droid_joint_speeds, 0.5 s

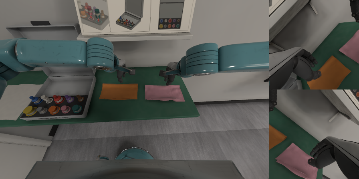R joints 114 47 -103 133 -123 84 -84, 472 -168 151, 0 1 -100, 99 -11 0, 12, tips 15 33 124, 21 60 126, 4 60 125. L joints 104 30 -91 121 54 -86 86, 495 61 153, 0 0 -100, -99 10 0, 24, tips 15 -27 124, 21 -67 125, 4 -66 126. Torso joints 226. Base. Camera 176 -3 490, 59 0 -81, 0 -100 0

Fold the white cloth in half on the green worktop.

[0.00, 0.01, 0.00, 0.00, 0.00, -0.01, -0.01, 0.88, 0.000, 0.000, 0.000, 0.000, 0.000, 0.000, 0.000, 0.000, 0.000, 0.00, -0.01, 0.00, -0.01, 0.00, -0.01, 0.00, 0.75, 0.000, 0.000, 0.000, 0.000, 0.000, 0.000, 0.000, 0.000, 0.000, 0.000, -0.007, 0.193, 0.182]
